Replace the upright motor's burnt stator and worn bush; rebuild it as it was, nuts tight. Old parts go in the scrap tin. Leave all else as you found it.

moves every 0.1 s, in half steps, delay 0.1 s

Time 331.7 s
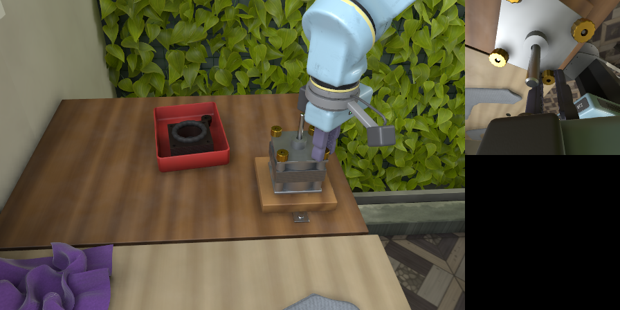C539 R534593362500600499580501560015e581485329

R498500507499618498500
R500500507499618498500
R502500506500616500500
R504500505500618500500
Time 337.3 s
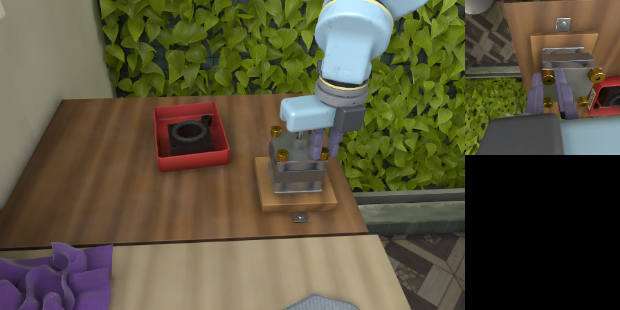C539 R537593363500600499401500485015e594485351

R497500492499616498500
R495500494499618498500
R494500495500618497500
R494500495500618497500
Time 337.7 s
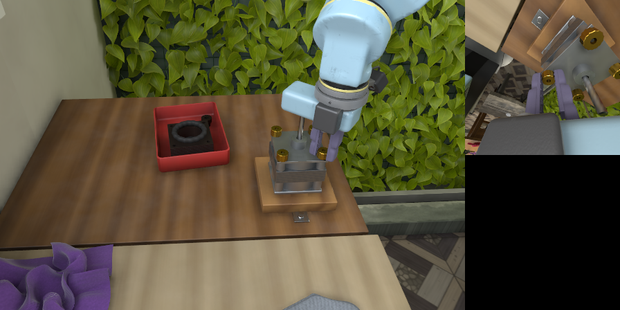C539 R536593362499600499425500566015e590483343

R493500498500618500500
R492500499500618500500
R493500500499618498500
R493500500499618498500
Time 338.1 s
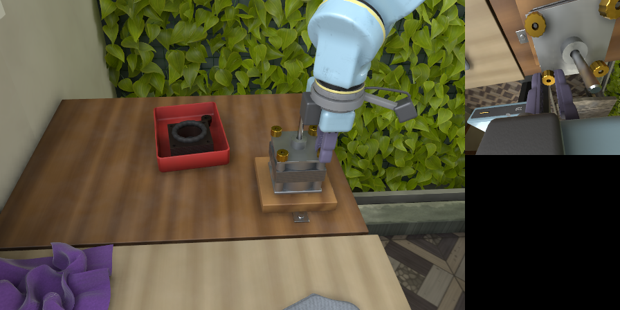C539 R535593361499600500504501600015e586484336

R494500502499618498500
R495500504499616498500
R496500505499618498500
R496500505499618498500
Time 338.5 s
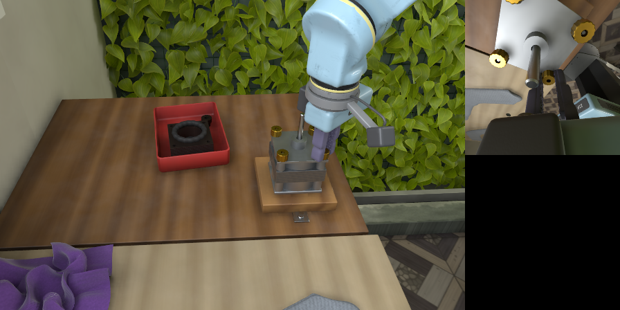C539 R533594362499600500580501560015e581485329

R499500506499618498500
R499500506499616498500
R502500506499616498500
R504500505500616500500
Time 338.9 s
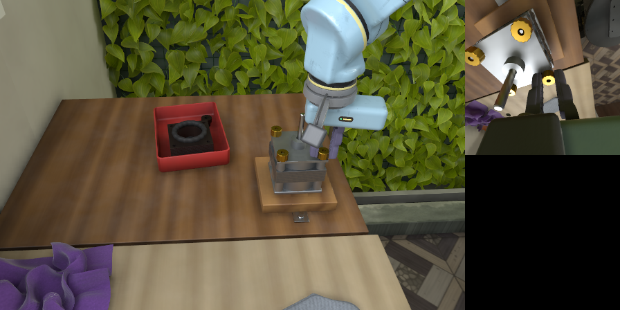C539 R533594364500600500597500475015e576487322

R504500505500618500500
R504500502499618498500
R506500501499616498500
R506500501500618500500
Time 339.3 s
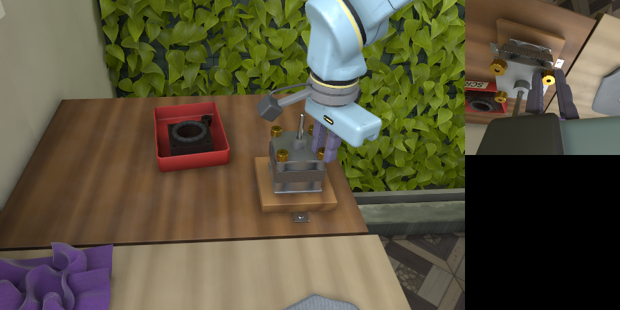C539 R534594365500600500543499410015e571491313

R506500498500618500500
R505500496500618500500
R505500496500616500500
R504500495500600500500
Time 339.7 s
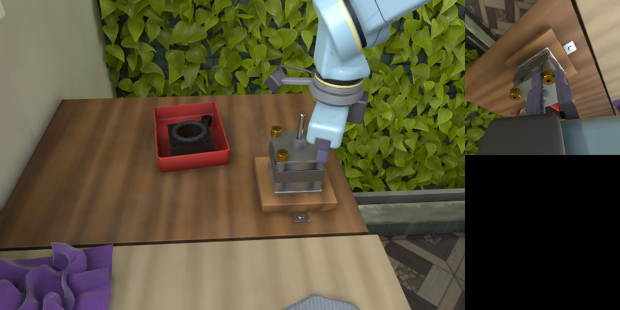C539 R536594365500600499457499410015e564498303

R502500496500576500500
R500500497500544500500
R499500498500516500500
hold
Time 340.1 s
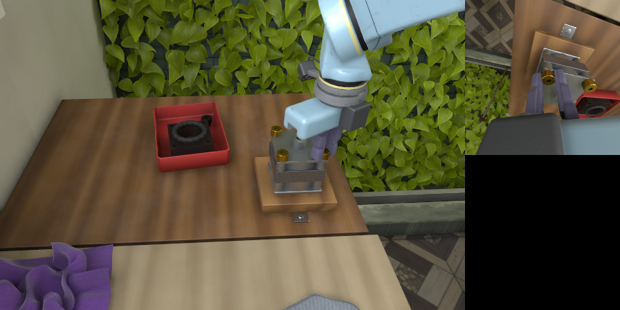C539 R537594364500600499415499448015e560504296

hold
R500500500500498500510
R501500502500494500500
R502500506500470500500
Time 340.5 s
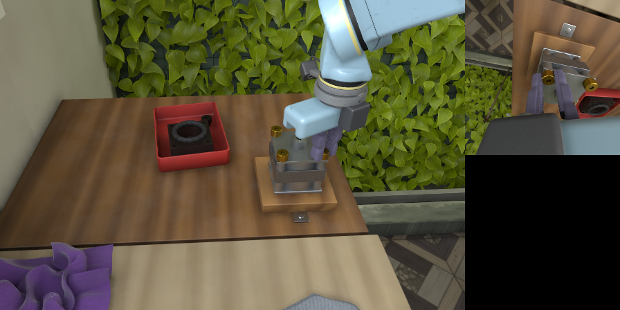C539 R537594364500600499414500450016e559505296

R502502509500440500500
R497502510500412500500
R493500508500392500500
R489498506500384500500
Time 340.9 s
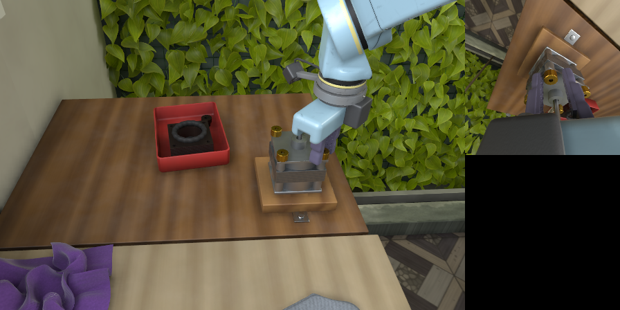C539 R537594365500600500441500419025e563500301

R488500501500382500500
R487500500500382500500
R488500497500384500500
R490500493500384500500
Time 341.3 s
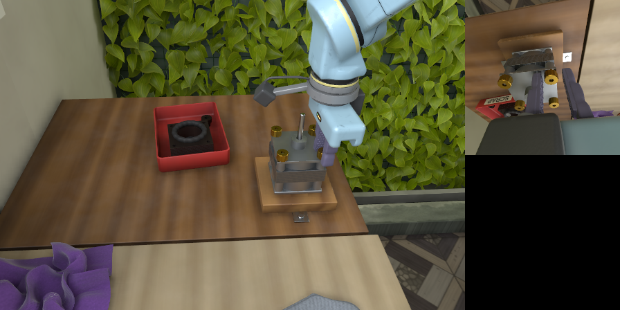C539 R534594366500600500525500403025e569493311

R491500492500382500500
R493500490498382501500
R494500489500382500500
R499498488500384500500
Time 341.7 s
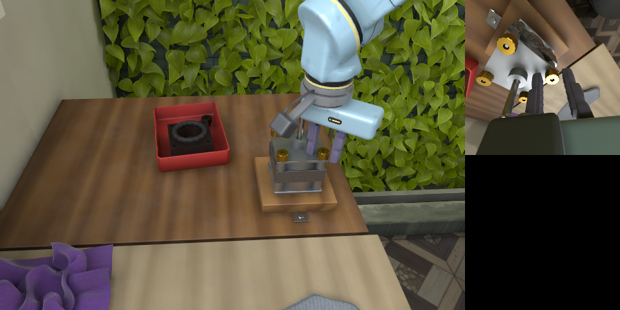C539 R532594364500600500591500458025e574489320

R500500487500382500500
R503500488500384500500
R506500488500382500500
R508500491500382500500
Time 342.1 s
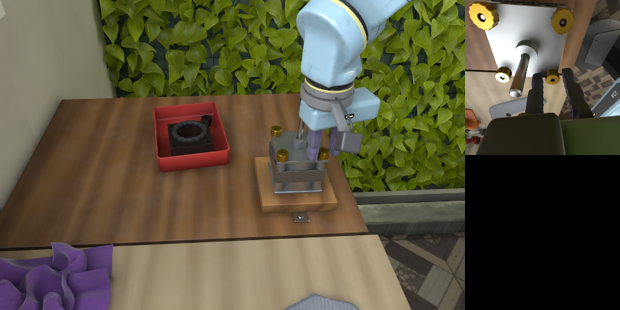C539 R532594361500600500590500544025e579486327

R510500493500384500500
R511500494500384500500
R513500498500384500500
R513500500498382501500
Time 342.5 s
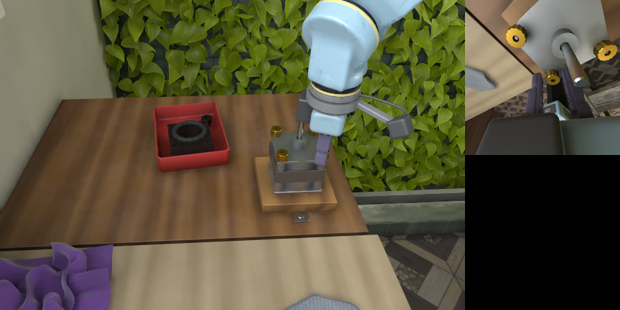C539 R534594360500600500523500597025e584484334

R512500503498382501500
R512500506501382502500
R510500507501382502500
R507500510500384500500
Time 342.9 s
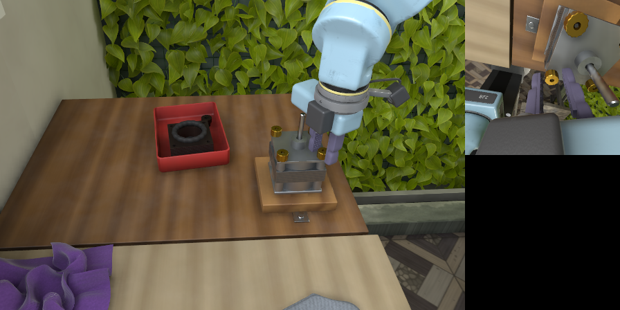C539 R537594360500600500439500579025e590483341

R506500511500384500500
R501500512498384501500
R501500512498390501500
R496500511500404500500
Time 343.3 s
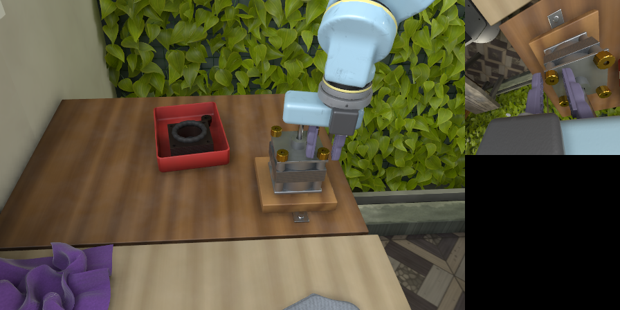C539 R538594362500600500400500504025e594484349

R494500505500426500474
R494500502500456500500
R497500500500486500500
R498500497500518500500
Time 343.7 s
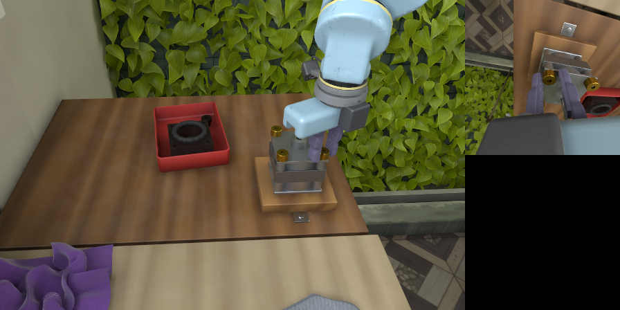C539 R537594364500600500413500450016e595486354

R499500496500544500500
R501500494500576500500
R501500492500602500500
R498500491500616500500
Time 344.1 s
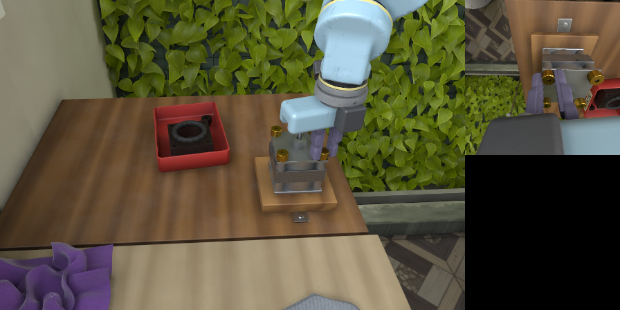C539 R537594363500600500402500479015e594485352

R498500491500618500500
R496500491500618500500
R494500492499618498500
R492500493499618498500
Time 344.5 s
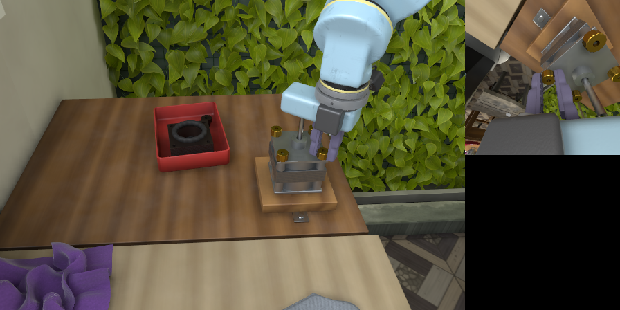C539 R537594362499600500421500562015e591484344

R492500496499618498500
R490500497499618498500
R492500499499616498500
R491500502500618500500
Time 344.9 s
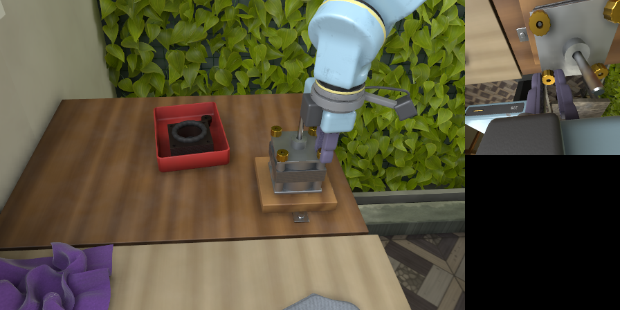C539 R535594361500600499498501600015e586484336

R492500503500618500500
R492500503499616498500
R494500505499616498500
R496500505499618498500
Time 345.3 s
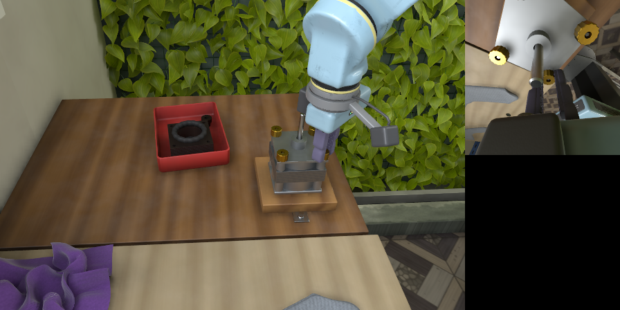C539 R534594362499600500576501565015e582485329

R498500507499618498500
R500500507499618498500
R504500505500616500500
R505500504500616500500
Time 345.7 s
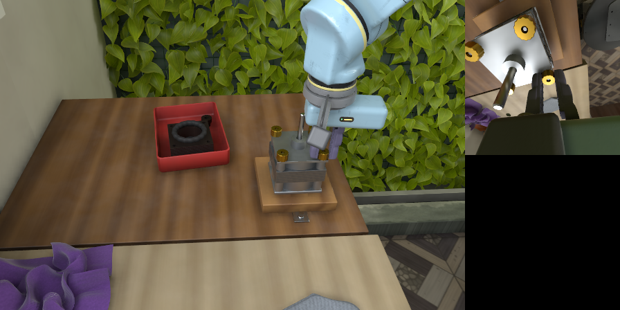C539 R533594363500600499598500481015e577487322

R507500500499618498500
R508500497499618498500
R508500494499618498500
R507500492499618498500
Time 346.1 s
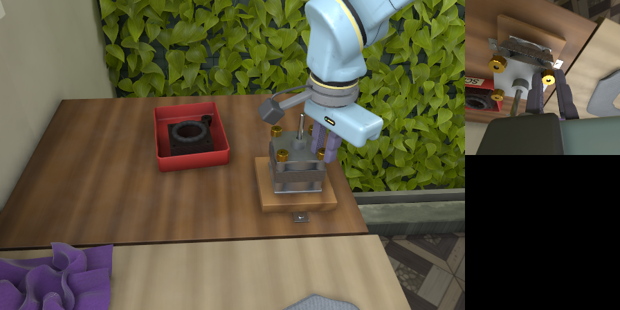C539 R534594365500600500549500413015e571491314

R506500491499618498500
R503500490497616500500
R502500489498618501500
R499500488498618501500
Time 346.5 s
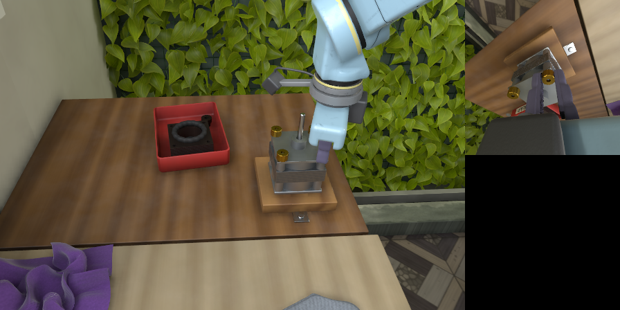C539 R536594365500600500462500407015e565497303

R497500490498614501500
R494500492498592501500
R499500498500468500500
hold
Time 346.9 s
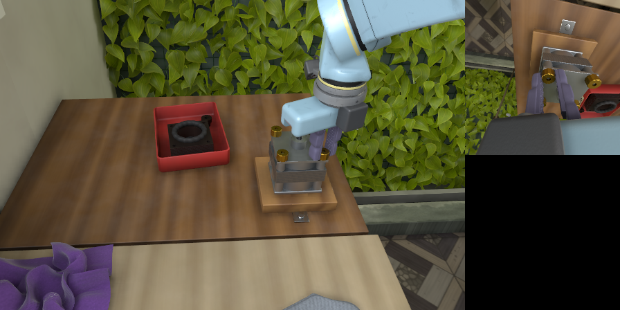C539 R537594364500600500407500463017e558507294

hold
hold
hold
R499500498500498500510
